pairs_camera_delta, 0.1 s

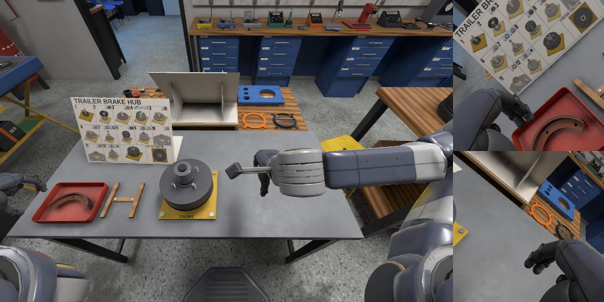R 100 78 501, 0 64 77, -1 -77 64, 76, tips 15 1 125, 24 92 125, 7 92 126, -10 40 66, -21 39 59. L -591 146 518, -4 65 76, -11 75 -65, 60, tips 15 -9 125, 23 -84 126, 6 -84 126, -10 -40 66, -21 -40 59. Base. Head 0 50. Camera 677, 0 -64 -77

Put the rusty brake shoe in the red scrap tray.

R: position x=+0 y=+0 z=+0 rotation rx=+0.0 ry=+0.0 rz=+0.0 grip=+1 thumb thumb_x=+0 thumb_y=+0 thumb_z=+0 index index_x=+0 index_y=+0 index_z=+0 middle middle_x=+0 middle_y=+0 middle_z=+0 ring ring_x=+0 ring_y=+1 ring_z=+0 little little_x=+0 little_y=+0 little_z=+0 | L: position x=+0 y=+6 z=-17 rotation rx=-0.3 ry=+0.3 rz=-0.1 grip=+1 thumb thumb_x=+0 thumb_y=-1 thumb_z=+0 index index_x=+0 index_y=+0 index_z=+0 middle middle_x=+0 middle_y=+0 middle_z=+0 ring ring_x=+0 ring_y=+0 ring_z=+0 little little_x=+0 little_y=+0 little_z=+0 | base forward=+0 left=+0 turn_left=+0.0
